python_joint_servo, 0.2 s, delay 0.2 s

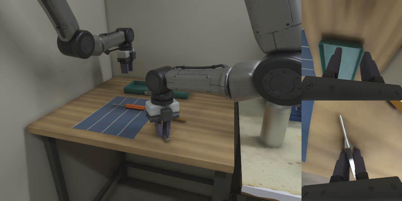R joints 11 27 -77 105 17 -82 29, 202 -76 14, 0 0 -100, 72 -69 0, 14. L joints 24 6 1 71 5 -95 95, 545 300 98, 0 0 -100, 99 15 0, 40. Torso joints 546. Base. Camera -336 -348 372, 80 46 -38, 49 -87 -3
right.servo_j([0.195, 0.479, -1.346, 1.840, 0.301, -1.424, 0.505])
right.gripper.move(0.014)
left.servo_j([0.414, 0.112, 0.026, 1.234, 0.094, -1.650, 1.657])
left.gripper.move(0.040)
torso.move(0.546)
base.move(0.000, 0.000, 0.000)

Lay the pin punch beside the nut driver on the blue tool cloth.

right.servo_j([0.285, 0.405, -1.366, 1.935, 0.362, -1.594, 0.411])
right.gripper.move(0.000)
